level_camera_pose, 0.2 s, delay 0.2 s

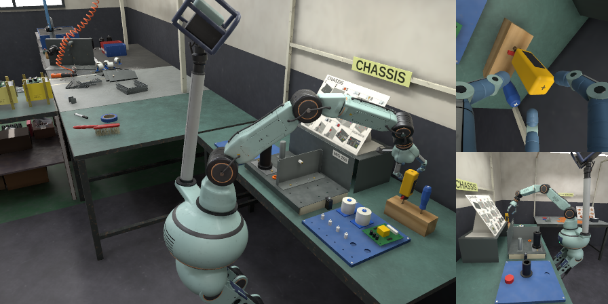R 714 728 1292, 40 87 29, 72 -49 48, 66, tips 0 -41 147, 35 21 147, -35 21 146. Base. Camera 961, 0 45 89, 100 0 0
R679682573540587529572451548066t500500500i500500500m500500500 B500500500

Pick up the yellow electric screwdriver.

R684690575536588533569452554066i500500499
